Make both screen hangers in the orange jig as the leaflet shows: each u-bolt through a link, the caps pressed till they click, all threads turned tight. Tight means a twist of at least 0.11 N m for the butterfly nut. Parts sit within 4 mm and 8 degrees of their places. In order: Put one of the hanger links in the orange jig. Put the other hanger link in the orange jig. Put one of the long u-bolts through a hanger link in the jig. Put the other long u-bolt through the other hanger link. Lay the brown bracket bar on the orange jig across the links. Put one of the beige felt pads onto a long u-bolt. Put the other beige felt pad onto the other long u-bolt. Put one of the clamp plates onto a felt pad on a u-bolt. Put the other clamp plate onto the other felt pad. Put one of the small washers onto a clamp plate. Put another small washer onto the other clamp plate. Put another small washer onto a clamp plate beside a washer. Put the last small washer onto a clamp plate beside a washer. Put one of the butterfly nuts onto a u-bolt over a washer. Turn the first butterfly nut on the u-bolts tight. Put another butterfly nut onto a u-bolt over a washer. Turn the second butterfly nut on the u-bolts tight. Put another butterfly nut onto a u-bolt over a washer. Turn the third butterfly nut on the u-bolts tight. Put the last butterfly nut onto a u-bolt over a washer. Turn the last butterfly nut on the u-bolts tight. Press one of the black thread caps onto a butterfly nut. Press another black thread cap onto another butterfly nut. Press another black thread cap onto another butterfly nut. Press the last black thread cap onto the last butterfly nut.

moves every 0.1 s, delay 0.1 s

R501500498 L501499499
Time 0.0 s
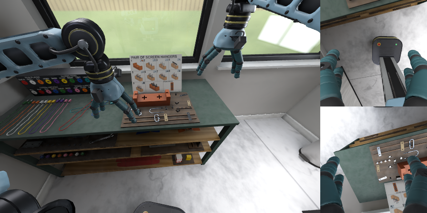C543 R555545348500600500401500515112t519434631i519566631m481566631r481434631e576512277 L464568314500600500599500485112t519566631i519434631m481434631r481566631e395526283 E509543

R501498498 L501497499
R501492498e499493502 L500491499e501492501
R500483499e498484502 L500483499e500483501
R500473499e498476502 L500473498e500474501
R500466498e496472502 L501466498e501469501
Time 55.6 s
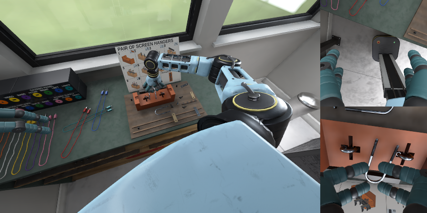C559 R492634361499600501405499469012t519486609i519514609m481514609r481486609e564571335 L415563266500600500580500560112t519566631i519434631m481434631r481566631e389522196 E464558

R507496484498521499500
hold
hold
hold
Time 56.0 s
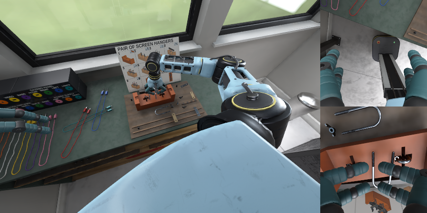C559 R494633358500600500401500486012t519486609i519514609m481514609r481486609e566571334 L415563266500600500580500560112t519566631i519434631m481434631r481566631e389522196 E464558

hold
hold
R501509500
R501518500
R501526500
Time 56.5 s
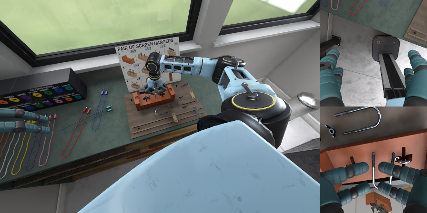C559 R494635358500600500401500487012t519486609i519514609m481514609r481486609e566572334 L415563266500600500580500559112t519566631i519434631m481434631r481566631e389522196 E464558

R501528499
R500524499
R501518499
hold
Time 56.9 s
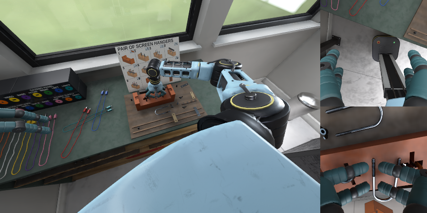C559 R494643358500600499401500487012t519486609i519514609m481514609r481486609e565574333 L415563266500600500580500560112t519566631i519434631m481434631r481566631e389522196 E464558

R501505499
hold
hold
hold
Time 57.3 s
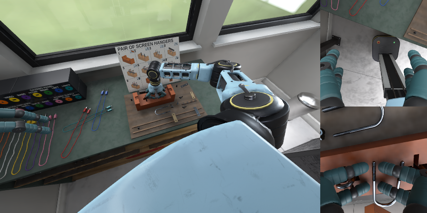C559 R494645358500600500401500487012t519486609i519514609m481514609r481486609e565575333 L415563266500600500580500560112t519566631i519434631m481434631r481566631e389522196 E464558

Rt500505500i500495499m500495500r500505500
Ri500495500
Ri500495500
Rt500505500i500495500m500495500r500505500
Rt500505500i500495500m500495500r500505500
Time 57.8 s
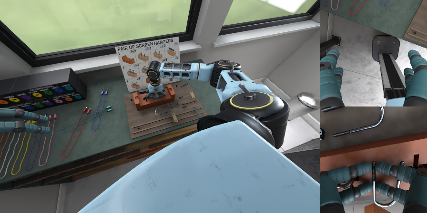C559 R494645358500600500401500487002t519491609i519509609m481509609r481491609e565575333 L415563266500600500580500560112t519566631i519434631m481434631r481566631e389522196 E464558

Ri500495500m500495500
Rt500501498i500497497m500497497r500503497
hold
hold
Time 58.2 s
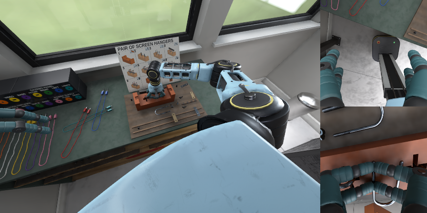C559 R494644358500600500401500487000t519494609i519506609m481506609r481494609e565575334 L415563266500600500580500560112t519566631i519434631m481434631r481566631e389522196 E464558

Ri500498498m500498498
Rt500501499m500497498r500503498
Ri500497498
R500500499t500502499m500496497r500504497
Ri500496497r500505497
R500501499t500503498i500495497m500495496r500505496
Rm500494496r500506496
Ri500494496
Rt500504497m500493495r500507495
Ri500493495r500508494
Rm500492494
Rt500505497i500492494r500509493
Rt500505496m500491493
Rt500506496i500491493r500510492
R501499499m500490492
R501494499t500506495i500490492r500511491
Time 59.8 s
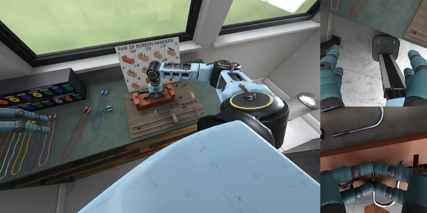C559 R494645358500600500401500487000t519493607i519506608m481506608r481493608e565575334 L415563266500600500580500560112t519566631i519434631m481434631r481566631e389522196 E464558

R500486499500503501500i500489491m500489491
R498476498499509502500t500507495m500488490r500512490
R496471495496521504500
R493470492492536508500t500507494i500488489m500487489r500513489
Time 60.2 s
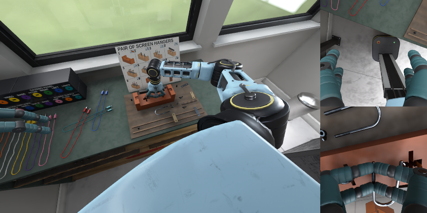C559 R493639357498600499400498495000t519494607i519506608m481506608r481494608e566573333 L415563266500600500580500559112t519566631i519434631m481434631r481566631e389522196 E464558

R490472489489549511500e512493498
R488474487487557513500t500508493i500487488m500486487r500514487e517493496
R487476486485562513500e518493495
R487479485482563513500t500509493i500486487m500485486r500515486
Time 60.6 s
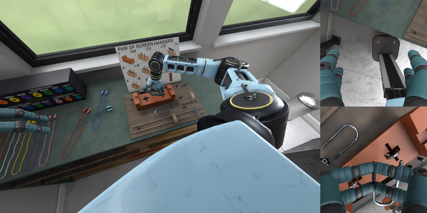C559 R489631354483598492413489549000t519494607i519506608m481506608r481494608e571571333 L415563266500600500580500560112t519566631i519434631m481434631r481566631e389522196 E464558

R487485485479563512500
R487490486476562511500t500509492i500485486m500485485r500516485
R487495486472561510500
R486498485469560509500t500510492i500484485m500484484r500516484
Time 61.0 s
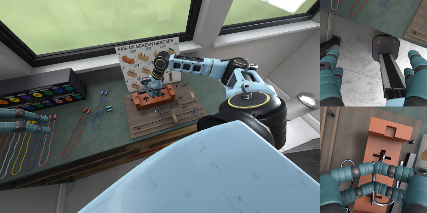C559 R485627349464592487464499593000t519494607i519506608m481506608r481494608e576571330 L415563266500600500580500560112t519566631i519434631m481434631r481566631e388522196 E464558

R486500485466558508500
R486500485463556507500t500510491i500483484m500483483r500517483
R486500485460553505500
R487500486457551504500t500511490i500482482m500482481r500518482
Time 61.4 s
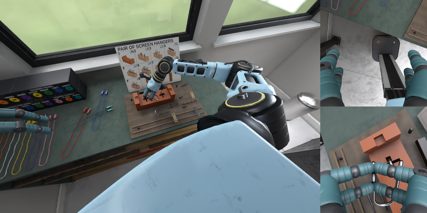C559 R480627345447583481522535591000t519494607i519506608m481506608r481494608e580573328 L415563266500600500580500560112t519566631i519434631m481434631r481566631e388522196 E464558

R487501486455549504500e506503495
R487501487456546504500
R489501488461540503500
R491500490469532503500
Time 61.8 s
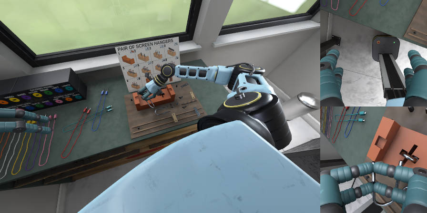C559 R475627341433570475556570545000t519494607i519506608m481506608r481494608e582573326 L415563266500600500580500560112t519566631i519434631m481434631r481566631e389522196 E464558

R494500493479522502500
hold
hold
hold
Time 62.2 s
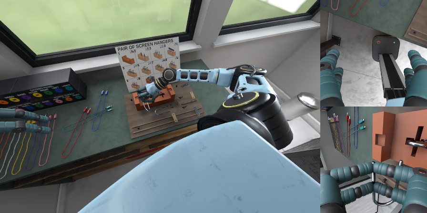C559 R473627339427564477561577520000t519494607i519506608m481506608r481494608e583574325 L415563266500600500580500560112t519566631i519434631m481434631r481566631e388522196 E464558

hold
hold
R501502499501500496500
R500506500502500494500
R499515504502500494500
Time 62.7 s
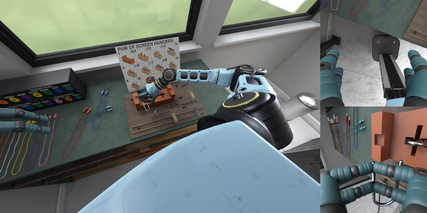C559 R473628339429566477563575520000t519494607i519506608m481506608r481494608e582574325 L415563266500600500580500559112t519566631i519434631m481434631r481566631e388522196 E464558

R497521509
R496520513
R495514517
R494507519
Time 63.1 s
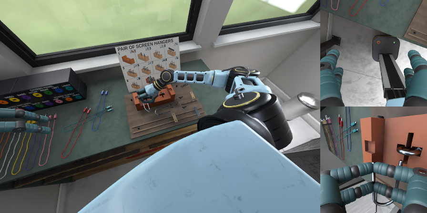C559 R472634343431568477565573521000t519494607i519506608m481506608r481494608e579577326 L415563266500600500580500560112t519566631i519434631m481434631r481566631e389522196 E464558

R494502520
R494500521
R493499523
R492499526
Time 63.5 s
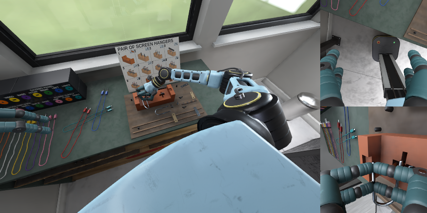C559 R470635350431569477565573521000t519494607i519506608m481506608r481494608e574580327 L415563266500600500580500559112t519566631i519434631m481434631r481566631e389522196 E464558

R491499527
R491499528
R491499528
R492497522503498501500
